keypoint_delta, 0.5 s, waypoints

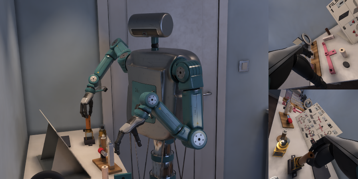R -301 557 1952, 2 100 -3, -51 -1 -86, 21, tips 15 27 124, 24 62 125, 7 62 125. L -40 529 1337, 0 100 0, 81 0 59, 96, tips 15 12 123, 21 -106 124, 4 -106 125. Base. Camera 735, -1 20 98, 100 3 0

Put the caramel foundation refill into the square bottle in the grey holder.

R498557499496501487511501512t502516496i498491497m500494497 L500500500 B500500500
